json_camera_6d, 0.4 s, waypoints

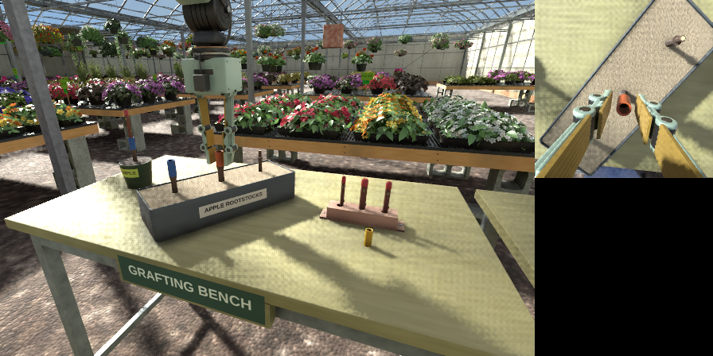R -129 -62 764, 2 93 36, 92 12 -36, 40. Camera 1173, -2 -93 -36
{"arm": {"position": [-0.129, -0.062, 0.764], "rotation": [0.382, -0.338, 0.860, 0.924, 0.123, -0.362], "gripper": 0.040}}

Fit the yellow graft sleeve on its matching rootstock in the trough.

{"arm": {"position": [-0.118, -0.117, 0.736], "rotation": [0.383, -0.337, 0.860, 0.924, 0.122, -0.364], "gripper": 0.040}}
